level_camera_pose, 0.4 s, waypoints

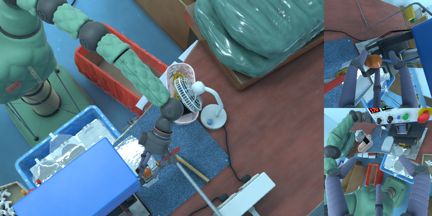R -514 1036 336, 79 61 1, -6 10 -99, 102. L -53 1267 211, -36 58 -73, -43 -80 -42, 58. Camera 2283, 0 94 33, 100 0 0
R372759334579561501494510401102 L487817303464558427457420458058

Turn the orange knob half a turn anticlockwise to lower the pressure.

L486818301465557426457420458029
